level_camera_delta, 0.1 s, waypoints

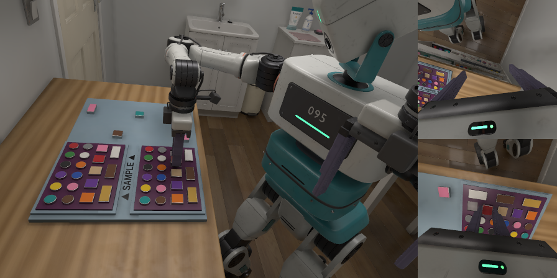R -16 517 616, 0 100 0, 12 0 -99, 29. L 270 298 262, 0 100 0, 56 0 -83, 128. Base. Camera 562, 9 58 81, 99 -15 0

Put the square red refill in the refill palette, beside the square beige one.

R500507500500501500490 L500500500 B500500500
